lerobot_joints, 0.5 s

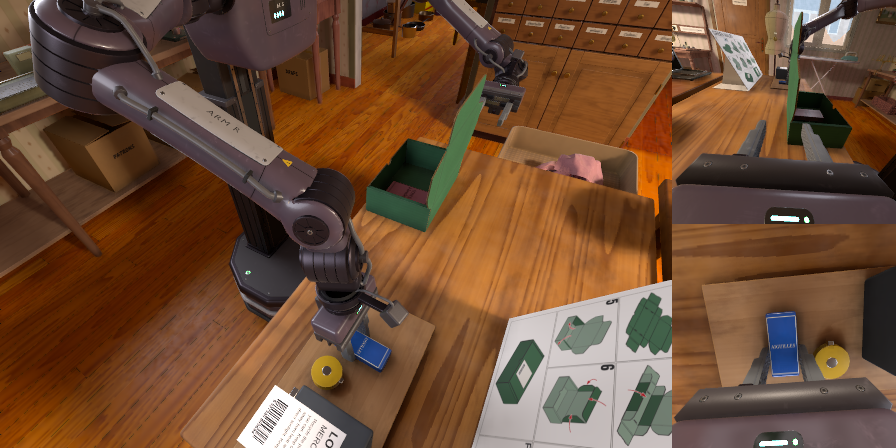R joints 90 59 -121 76 -50 3 -69, 537 -437 784, 17 -1 -99, -2 -100 0, 39. L joints 67 47 -101 54 -8 79 -130, 569 208 888, -1 -98 -18, -100 1 0, 51. Torso joints 717. Base. Camera 655 -658 1324, -38 58 -72, 86 51 -4
{"right_j1.pos": 89.7, "right_j2.pos": 59.4, "right_j3.pos": -120.9, "right_j4.pos": 76.2, "right_j5.pos": -50.1, "right_j6.pos": 3.2, "right_j7.pos": -69.4, "right_grip.pos": 36, "left_j1.pos": 66.5, "left_j2.pos": 47.1, "left_j3.pos": -100.9, "left_j4.pos": 54.0, "left_j5.pos": -8.4, "left_j6.pos": 79.0, "left_j7.pos": -129.7, "left_grip.pos": 46, "t1.pos": 716.6, "forward.pos": 0.0, "left.pos": 0.0, "turn_left.pos": 0.0}

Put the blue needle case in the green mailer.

{"right_j1.pos": 94.5, "right_j2.pos": 62.6, "right_j3.pos": -119.4, "right_j4.pos": 82.1, "right_j5.pos": -55.7, "right_j6.pos": 1.5, "right_j7.pos": -68.2, "right_grip.pos": 31, "left_j1.pos": 66.5, "left_j2.pos": 47.2, "left_j3.pos": -100.9, "left_j4.pos": 54.1, "left_j5.pos": -8.4, "left_j6.pos": 78.9, "left_j7.pos": -129.7, "left_grip.pos": 46, "t1.pos": 716.6, "forward.pos": 0.1, "left.pos": 0.0, "turn_left.pos": 0.0}
